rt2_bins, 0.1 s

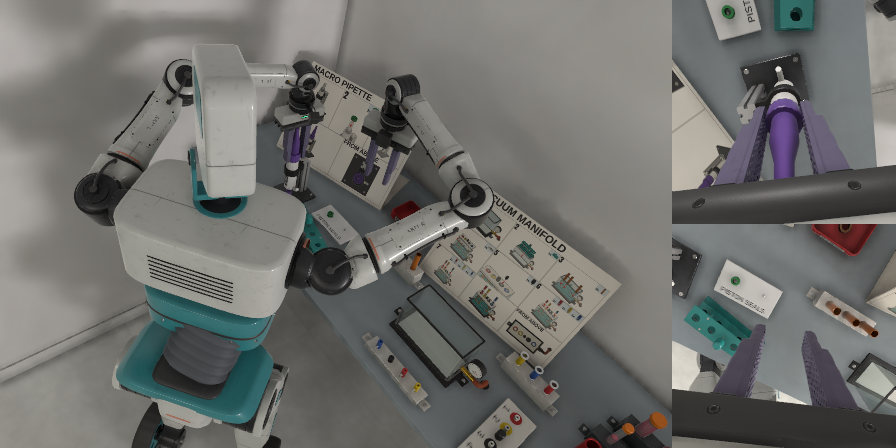R 444 -268 265, 0 0 -100, -27 -96 0, 42. L 531 -23 168, 0 0 -100, -74 67 0, 37. Base. Camera -577 -281 1154, 67 6 -74, 26 -95 16

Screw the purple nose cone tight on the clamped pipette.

0 128 128 128 128 128 128 172 128 128 128 128 128 83 201 128 128 128
